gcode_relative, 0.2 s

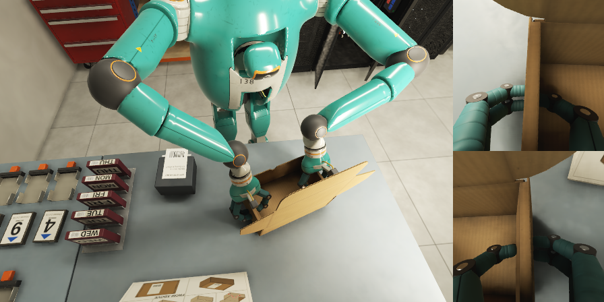R 518 -141 31, 44 12 -89, 15 -99 -6, 19, tips 0 -24 129, 12 12 131, -12 12 131. L 492 94 19, 44 10 -89, 13 -99 -5, 4, tips 0 14 129, 12 -8 130, -12 -7 130. Base. Camera 690 -252 717, -52 12 -85, 27 96 -3

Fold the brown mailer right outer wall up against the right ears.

T1 G91 G1 X0.0 Y0.0 Z0.0 A-0.4 B-0.2 C-0.3 S3.9
T2 G91 G1 X0.0 Y0.0 Z0.0 A0.0 B0.0 C0.0 S0.0
